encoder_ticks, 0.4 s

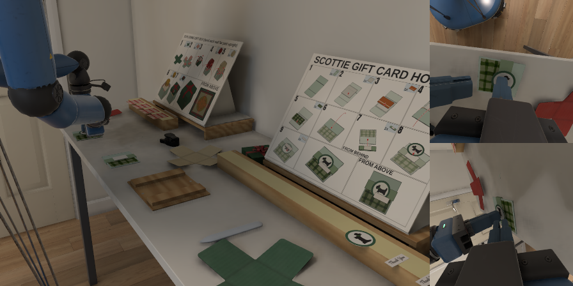R joints -31 -2 77 58 -34 19, 441 122 43, 39 78 -50, -22 -45 -87, 5. L joints -5 5 87 0 -92 159, 467 179 28, 0 0 -100, 44 90 0, 0. Torso joints 812. Base. Camera -313 -957 452, 75 56 -35, 60 -80 -1
1696,2023,2929,2703,1666,2268,5,1985,2106,3036,2046,1005,3858,0,812,0,0,2048

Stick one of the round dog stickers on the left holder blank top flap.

1697,2023,2928,2704,1666,2266,7,1986,2109,3012,2047,1025,3858,0,812,0,0,2048
